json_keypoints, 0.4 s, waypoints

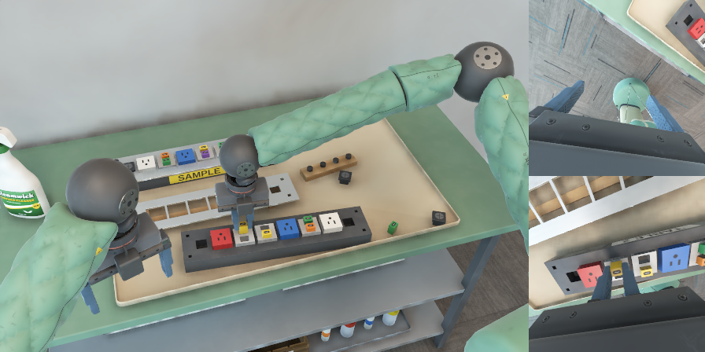R 726 36 83, 0 0 -100, -38 -93 0, 19. L 544 345 313, 0 0 -100, 0 -100 0, 110. Camera 52 432 1004, 59 -40 -70, -55 -83 1
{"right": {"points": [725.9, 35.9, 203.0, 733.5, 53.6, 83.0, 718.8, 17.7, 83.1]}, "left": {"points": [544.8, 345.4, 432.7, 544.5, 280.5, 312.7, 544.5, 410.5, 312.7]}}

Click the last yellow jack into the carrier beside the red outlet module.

{"right": {"points": [725.8, 35.9, 193.0, 731.4, 48.6, 73.0, 720.9, 22.9, 73.0]}, "left": {"points": [544.8, 344.9, 432.9, 544.8, 280.1, 312.8, 544.7, 410.1, 312.9]}}
